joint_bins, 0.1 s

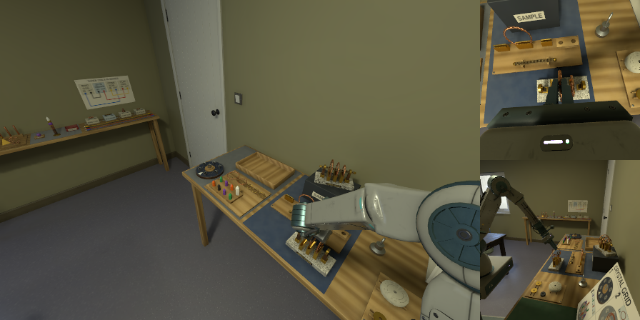R joints -19 24 26 121 101 -40 117, 508 255 148, 60 -10 -79, -17 -98 -1, 6. Torso joints 515. Base. Camera -6 206 728, 66 53 -53, 62 -78 0

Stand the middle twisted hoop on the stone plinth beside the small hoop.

127 130 127 128 124 128 132 0 128 128 128 128
